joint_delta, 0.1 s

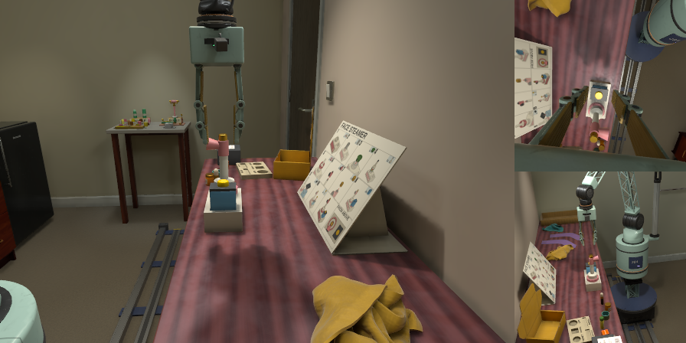R joints 47 11 118 0 50 -47, 417 -415 277, 1 0 -100, 1 100 0, 62. Torso joints 21. Base. Camera -388 -441 423, 95 -8 -29, -8 -100 0

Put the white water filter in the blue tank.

R499500497495509504500
